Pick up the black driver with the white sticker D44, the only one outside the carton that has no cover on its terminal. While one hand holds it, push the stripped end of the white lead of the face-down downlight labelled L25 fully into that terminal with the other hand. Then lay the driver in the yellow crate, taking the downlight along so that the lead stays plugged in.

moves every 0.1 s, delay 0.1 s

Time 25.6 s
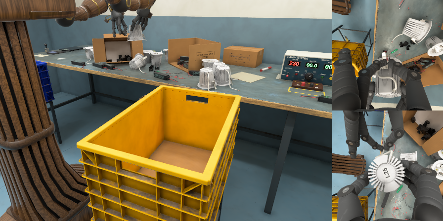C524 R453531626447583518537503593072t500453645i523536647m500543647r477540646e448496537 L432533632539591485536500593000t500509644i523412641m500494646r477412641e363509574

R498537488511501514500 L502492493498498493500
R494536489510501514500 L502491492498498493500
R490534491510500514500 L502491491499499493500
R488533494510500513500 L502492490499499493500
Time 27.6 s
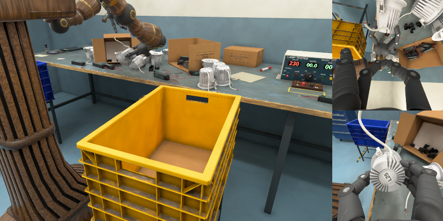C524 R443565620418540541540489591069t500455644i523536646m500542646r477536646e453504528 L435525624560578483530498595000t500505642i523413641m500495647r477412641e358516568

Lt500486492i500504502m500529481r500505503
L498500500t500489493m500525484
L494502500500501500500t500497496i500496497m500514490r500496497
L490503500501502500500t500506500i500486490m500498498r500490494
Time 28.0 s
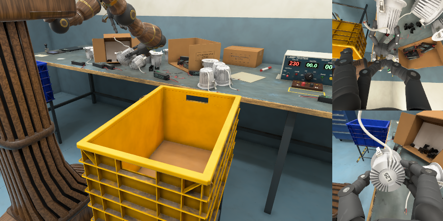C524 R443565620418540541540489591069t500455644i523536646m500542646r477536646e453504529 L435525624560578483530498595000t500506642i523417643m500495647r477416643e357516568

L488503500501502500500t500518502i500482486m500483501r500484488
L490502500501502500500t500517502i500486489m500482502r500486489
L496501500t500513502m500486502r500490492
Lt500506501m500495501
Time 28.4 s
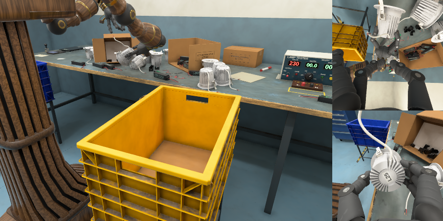C524 R442565620418540541540489591069t500455644i523536646m500542646r477536646e453504528 L430526624560578482533497594021t500520644i523400631m500481647r477401632e355518569

L501500499t500502501r500497498
Lt500500501m500501500
hold
L497500500t500499500
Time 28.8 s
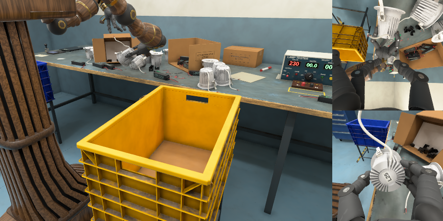C524 R443565620418540541540489591069t500455644i523536646m500542646r477536646e453504528 L430527624560578482533497594027t500523645i523398629m500479648r477397629e355518568

R498500501500499498500 L493502501500500502500t500499500m500501499
R498501502500498495500 L488505501501500503500t500499500
R497501504501497491500 L482508502501500505500
R496502504501496487500 L477512503501500506500t500498500m500501500
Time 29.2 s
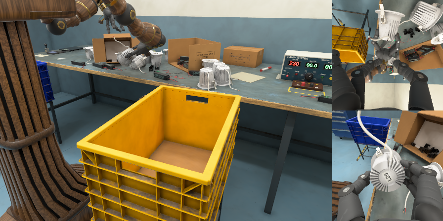C524 R442566620420545539537486592069t500455644i523536646m500542646r477536646e451505529 L427528625557580483533497594025t500522645i523398629m500480647r477398630e352519569

R495502505501495484500 L475513503502499507500
R495503506501495483500 L475514502502499508500
R494504506501495483500 L477516501502500508500
R495503506501495483500 L478518499502500508500
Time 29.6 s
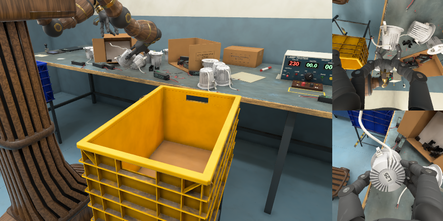C524 R440568623430563534526478594069t500455644i523536646m500542646r477536646e444508529 L415535626548587485532498595022t500521645i523398629m500481647r477398630e347522568

R495503506501494483500 L479519497502500508500
R495503506501494483500 L480521495502500508500
R495503506501494483500 L481522494502499508500
R494504506501495483500 L482522493502499508500
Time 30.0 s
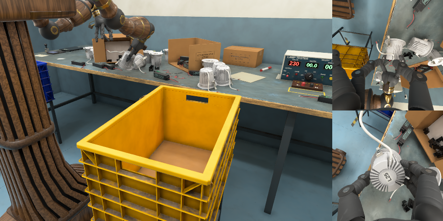C524 R439570626446579529510472595069t500455645i523536646m500542646r477536646e437508531 L406544625537592488532499595022t500521645i523398629m500481647r477398630e344525563

R494504506501495484500 L484522492503500508500
R495505505501496487500 L485523491503500508500
R496508505500498492500 L486524490502499508500
R496510506500499496500 L486523491502499507500
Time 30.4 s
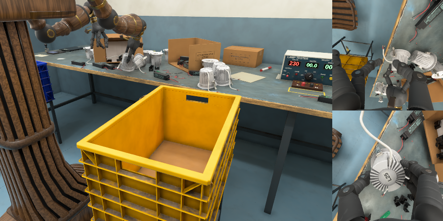C524 R437573628463589527497470595069t500455645i523536646m500542646r477536646e431507533 L398555622526596492532499595022t500521645i523398629m500481647r477398630e342528556

R497509505 L487522491502500507500
R497507503 L488520491502500507500
R498506503 L490515493501499505500
R498505504 L493510496501499503500
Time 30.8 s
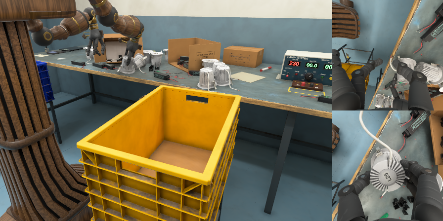C524 R436578630464590527496470595070t500455645i523536646m500542646r477536646e432504536 L393565618516599495531500595022t500521645i523398629m500481647r477398630e341531550

hold
hold
L500500501
R500503500
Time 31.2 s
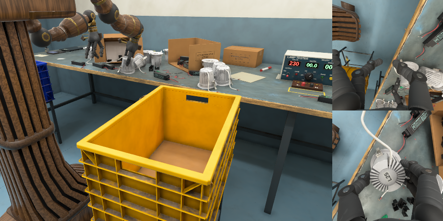C524 R435578631465590526496471596070t500455644i523536646m500542646r477536646e432502537 L392566617514599496531500595022t500521645i523398629m500481647r477398630e341531549

hold
L501500500
L501500501
L501500502
hold
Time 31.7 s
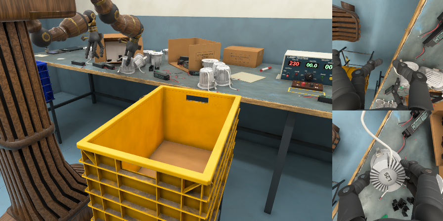C524 R435578631465590526496471596070t500455644i523536646m500542646r477536646e432503537 L392567618514599496531500595022t500521645i523398629m500481647r477398630e341531549

R500503500
hold
R500504500t500524497i500484497m500486498r500492499
Rt500511500i500493499m500494500r500497500
Rt500499500i500501500m500501500r500501500
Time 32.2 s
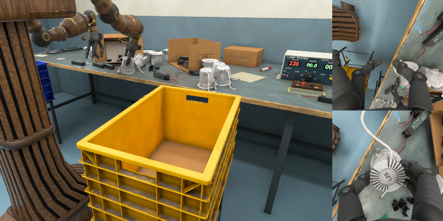C524 R435578631465590526496471596070t500455645i523536647m500543646r477536646e432502537 L392566618514599496531500595022t500521645i523398629m500481647r477398630e341531549

Rt500498500i500502500m500502500r500502500
R500503499t500497500i500502500m500503500r500503500
Rt500497500i500503500m500503500r500504500
Rt500491500i500513500m500509500r500513500
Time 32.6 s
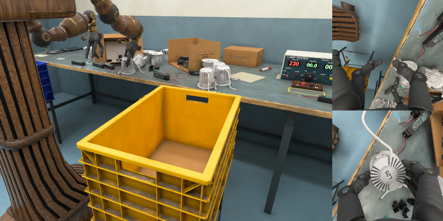C524 R435579631465590527496470595076t500452645i523540647m500546646r477539646e432503537 L391567618514599496531500595022t500521645i523398629m500481647r477398630e341531549

Rt500488500i500520499m500511500r500517500
Rt500492500i500516499m500508500r500514500
Ri500507500m500504500
hold
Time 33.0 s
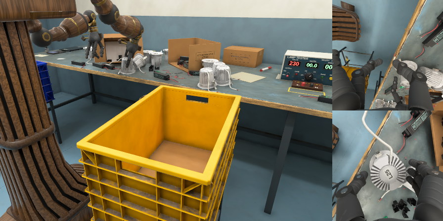C524 R435579631464589527496470595095t500443645i523557646m500555647r477555646e432503536 L392567618514599495531500595022t500521645i523398629m500481647r477398630e341531549

hold
Ri500499500
hold
hold
R500499500
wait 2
R502496499
R505492498
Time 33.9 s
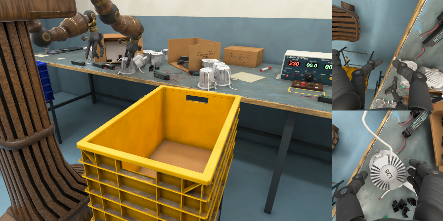C524 R435579631464589527496470595095t500443645i523556647m500555647r477556646e432503536 L392567618514599495531500595022t500521645i523398629m500481647r477398630e341531549

R510486496
R513481493t500501500m500499500r500499500
R518478491499502500500i500499500
R522479489497505500500t500503500i500496500m500497500r500497500
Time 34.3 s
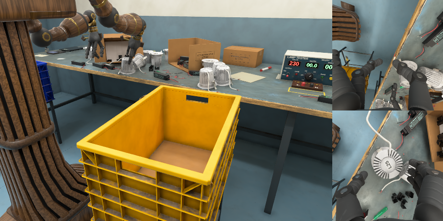C524 R442571628465590527498470595095t500443645i523556647m500555647r477555646e433507533 L392567618514599495531500595022t500521645i523398629m500481647r477398630e341531549

R526482487496509500500t500506501i500497501r500496501 L501501501499500501500
R529487484494513501500t500503500i500497500m500497500r500496500 L503502502498501502500
R531493482492517501500t500503500i500496500m500496500r500496500 L506504504497501503500
R532497481492520500500t500502500m500495500r500495500 L509505506496501505500
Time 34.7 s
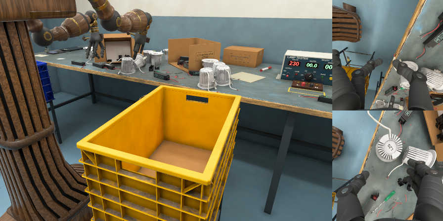C524 R455565621470592525517479596088t500447645i523552647m500552646r477551646e437511528 L393568619511599492532504595022t500521645i523398629m500481647r477398630e343529552

R532500481491521501500t500502500i500496500m500495500r500496500 L510505508495501506500
R532501482490521501500t500503500i500495500m500495500r500495500 L510506509494502506500
R532500484491521501500t500503500m500495500r500496500 L511508510494502506500
R531501483491520501500t500507500i500495500m500495500r500495500 L511508510494501505500
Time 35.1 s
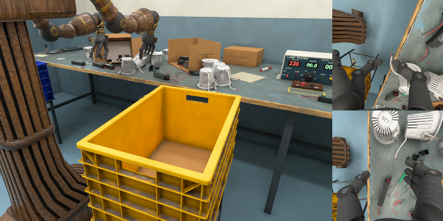C524 R469565613476595522548492587080t500449645i523547647m500546646r477546646e443512524 L398571623502599483533515593022t500521645i523398629m500481647r477398630e350524561

R531504482492519500500t500504500i500495500m500495500r500495500 L510507508495501505500
R530508482493517500500t500507500i500495500m500495500r500495500 L509505507496501505500
R526513483494513501500t500503500i500495500m500495500r500495500 L507503504497501503500
R524516485496509500500t500507500i500495500m500495500r500495500 L505502502498501502500
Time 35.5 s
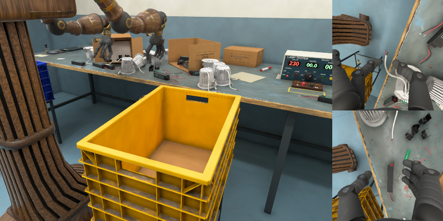C524 R482569605480597517569502573068t500455645i523542647m500541646r477541646e450511522 L401574626494597476533524591022t500521645i523398629m500481647r477398630e356517569

R518518489498505500500t500504500i500495500m500495500r500495500 L502501501
R512518492499502500500t500508500i500495500m500495500r500495500
R509514495t500505500i500495500m500495500r500495500
R505509497t500505500i500496500
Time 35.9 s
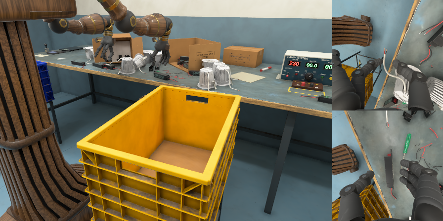C524 R489576601480597515572504569057t500461645i523536647m500535646r477535647e454510520 L402574626493597476533525591022t500521645i523398629m500481647r477398630e356516570

R502504498t500501500i500499500m500499500r500499500
Rt500507499i500496500m500497500r500497500
R500500500t500503500i500499500m500499500r500499500
Rt500505500i500497500m500497500r500497500
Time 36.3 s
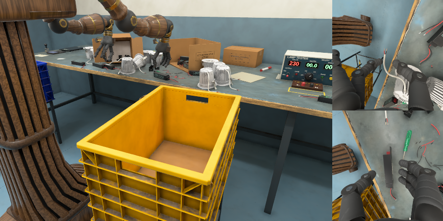C524 R489578601481597515572504569050t500465645i523533647m500532647r477532647e455510520 L402574626493597476533525591022t500521645i523398629m500481647r477398630e356516570

R499500500t500500501i500499500m500499500r500499500 Lm500501500
R499505500t500501500 L500502498t500497499i500501501m500506498r500501500
R499512500 L499505497t500498500i500499500m500502500r500500499
R500519500t500505499i500497500m500498500r500497500 L499507495t500496499i500501501m500507498r500500499
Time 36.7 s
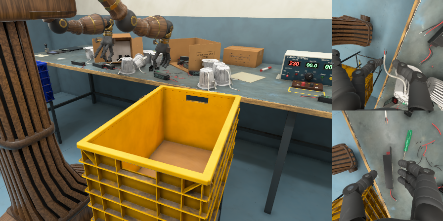C524 R489580601481597515572504569048t500466645i523532647m500532647r477532647e455510521 L402575625493597476533525591017t500519644i523398630m500484646r477400632e356517569

R500524501t500504500i500496500m500497500 L499508494499499500500t500498501i500499500m500500501r500497497
R499524501t500505499i500497499 L499508494t500496499i500501501m500506498r500497497
R499521500t500512498i500493499m500493499r500494499 L499507495t500499501i500500499m500499501r500496496
R500516500t500502500i500498500m500499500r500499500 L499506495t500498499i500501500m500504499r500496497
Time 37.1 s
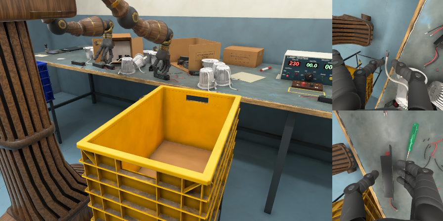C524 R489590601480597515572504569041t500471645i523529646m500529647r477529647e456507523 L401578623494597475532526591012t500517644i523398630m500487645r477402633e356518568

R500511500t500508498i500495499m500495499r500495499 L499505495t500501500i500498498m500498501r500495496
R500506500t500497501i500500501m500500501r500499500 L500503497500499501500t500500501i500498498m500498501
R501502499 L501501499t500501501
Ri500501501r500501501 L501500500500500500500
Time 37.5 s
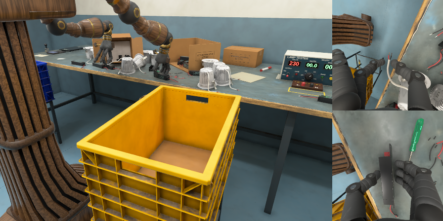C524 R489594602481597516572503569033t500476644i523525646m500526646r477525646e458502527 L401580622493597475531526591013t500517645i523401633m500486646r477399630e355519566

hold
Li500497498
Rr500502501
R499501500r500502501 Li500496496
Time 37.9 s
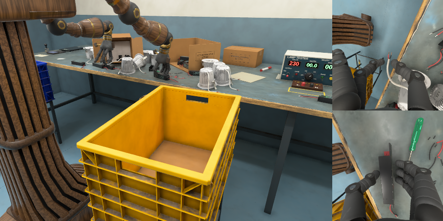C524 R489594601481597516572503569036t500473645i523526647m500526647r477525646e458503526 L401580622493597475532526591014t500517645i523401632m500485647r477398630e356518566

Rr500503501 Li500497497
L499499500
hold
R499501499r500504501
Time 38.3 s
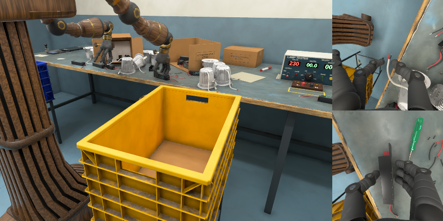C524 R489594601481597515572503569036t500473645i523526647m500526647r477524646e458503527 L401580622493597475532526591014t500517645i523398630m500485647r477398630e355519566

Rr500504502
Rr500504502
Rr500505502 L501500500
Rt500505500i500494499m500494499r500496500 Lt500495500m500505500
Rr500495500 L501500501
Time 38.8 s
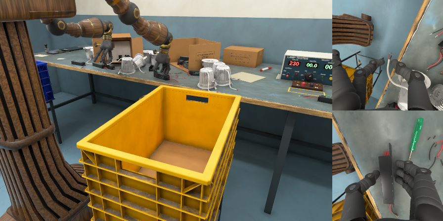C524 R489594601481597515572503569035t500473645i523525647m500526647r477525647e458503526 L401580622493597475532526591013t500516645i523398629m500486647r477398630e355519566

Ri500494500m500494500 Lt500495500m500505500
R499501499t500505500i500495500m500495500r500495500 Lt500495500m500505500
Rt500505500i500496500m500495500r500496500 Lt500495500m500505500
Rt500499500i500495500m500495500r500496500 Lt500495500m500505500
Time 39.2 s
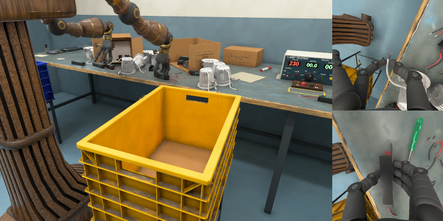C524 R489594602481597516572503569024t500478645i523519647m500519647r477520646e458503526 L401580622493597475532526591003t500511645i523398629m500491647r477398630e356518567

Rt500499500i500499500m500499500r500496500 Lt500493497m500510495
Rt500512496i500494498m500494498r500495499 Lt500481490i500505504m500528484r500502502
Rt500525490i500490496m500489496r500491497 Lt500470481i500506505m500542469r500505504
Rt500534483i500484494m500484494r500486495 Lt500469480i500506505m500544466r500508506
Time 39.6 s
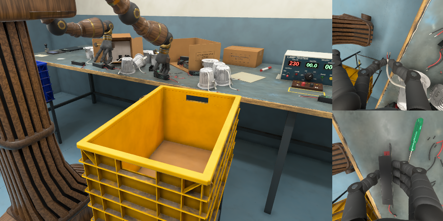C524 R489594602481597516572503569022t500478645i523518647m500518647r477518646e458503526 L401580622493597475532526591000t500509645i523400631m500493647r477399631e356518567

Rt500531484i500484493m500484493r500485494 Li500506505r500507506
Ri500483493m500482493r500484494 Li500507505r500507505
Li500507505r500507504
Ri500482493 Li500507504r500507504
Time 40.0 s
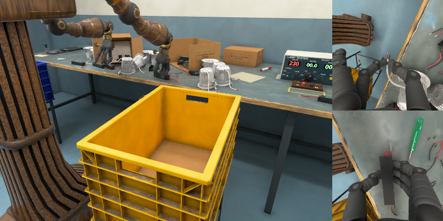C524 R489594602481597516572503569020t500481644i523518647m500518647r477518646e458503526 L401580622493597475532526591000t500509645i523409638m500493646r477410639e356518567

Li500507504r500507504
Li500507504r500507504
Li500507504r500507504
L501500500i500507504
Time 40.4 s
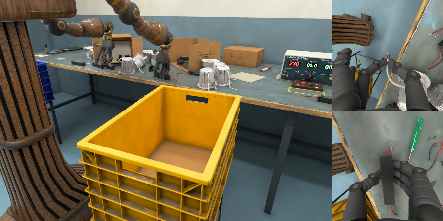C524 R489594602481597516572503569020t500481644i523518647m500518647r477518646e458503526 L401580622493597475532526591000t500509645i523417642m500493646r477418643e356518567

hold
hold
hold
R499497499 L500495499501500498500
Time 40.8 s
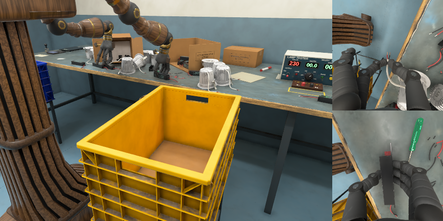C524 R489594601481597516572503569020t500481644i523518647m500518647r477518646e458503526 L402580622493597475532526591000t500509645i523421645m500493646r477420645e356518567

R500492499 L500490499502498496500
R500483500 L500483498504496493500
R500477499 L500475498506495489500
R499474499 L500469497507494487500
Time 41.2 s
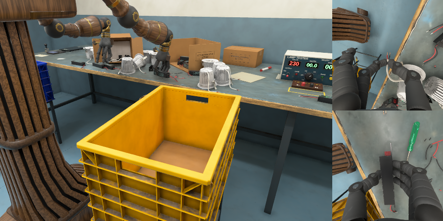C524 R489588601481597515572503569020t500481644i523518647m500518647r477518646e456508523 L402573622505598481529517594000t500509645i523422645m500493646r477420645e352523561

R499475499 L503466498507494487500
R500482500 L509467501505494488500
R501489500 L514469505503494489500
R500495500 L519471507502495491500
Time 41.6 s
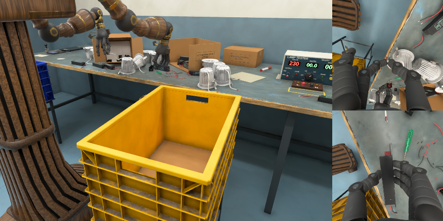C524 R489580601481597516572503569020t500481644i523518647m500518647r477518646e455510521 L406559622525596491522504598000t500509645i523422645m500493646r477420645e348526557

R500498500 L522473508500496493500
L526477510499496495500
L528481512499496496500
L530484512499497497500
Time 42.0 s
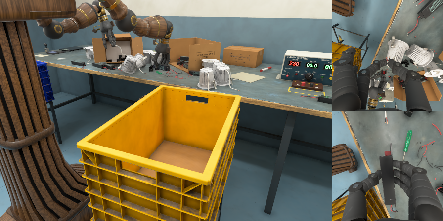C524 R489579601481597515572503569020t500481644i523518647m500518647r477518646e455510521 L418548627533594492516503599000t500509645i523422645m500493646r477420645e355521562

L528486512498497498500
L521485509
L515483506500498498500
L509483503501498497500
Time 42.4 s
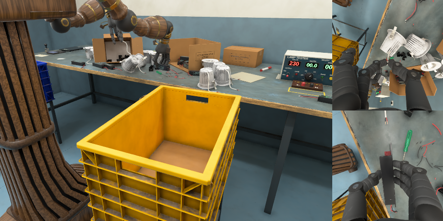C524 R489579601481597515572504569020t500481644i523518647m500518647r477518646e455510521 L428542631536593491512505599000t500509645i523422645m500493646r477420645e361514568

R499499499 L504484501501498497500
L501484500501498498500
L500485500501499498500
Rt500529486r500483494 L499486500501499498500
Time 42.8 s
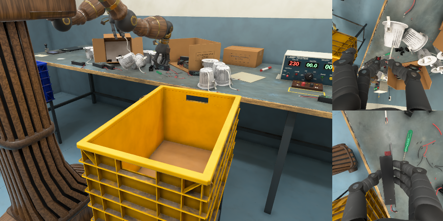C524 R489579601481597515572503569020t500481644i523518647m500518647r477518646e455510521 L429536631539592493510503599000t500509645i523422645m500493646r477420645e362513568

L499486499501499498500
L500486499501499498500
L500489499
L499493500501500499500
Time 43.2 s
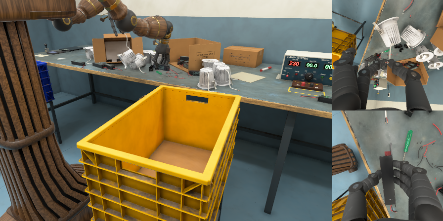C524 R489579601481597515572503569020t500481644i523518647m500518647r477518646e455510521 L429530631541591495509502600000t500509645i523422645m500493646r477420645e363513569

L499497500
hold
hold
hold
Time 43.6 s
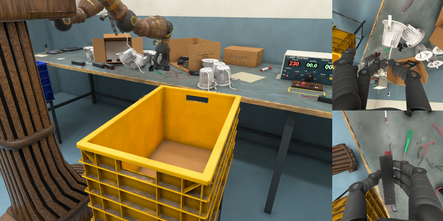C524 R489579601481597515572503569020t500481644i523518647m500518647r477518646e455510521 L429530631541591495509501600000t500509644i523422645m500493646r477420645e363513569

hold
hold
hold
hold
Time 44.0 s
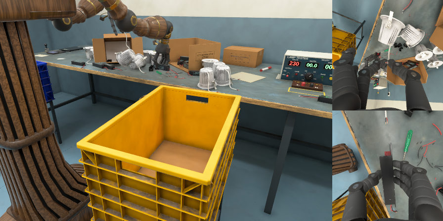C524 R489579601481597515572503569020t500481644i523518647m500518647r477518646e455510521 L429530631541591495509501600000t500508644i523422645m500493646r477420645e363513569

hold
hold
hold
hold
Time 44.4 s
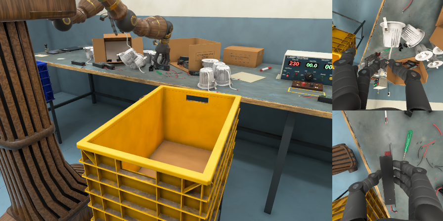C524 R489579601481597515572503569020t500481644i523518647m500518647r477518646e455510521 L429530631541591495509501600000t500508644i523422645m500493646r477420645e363513569

hold
hold
hold
hold
